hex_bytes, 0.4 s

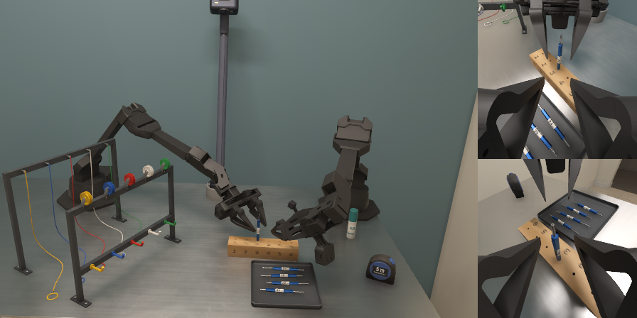R 70 583 1038, 59 55 -59, -72 3 -69, 43. L 123 562 979, -55 60 58, 73 0 69, 33. Camera 671, 1 34 94, 100 -3 0

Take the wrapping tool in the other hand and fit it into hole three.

7B981F7FB7EC7EE7F25A780B8027F6800800800827
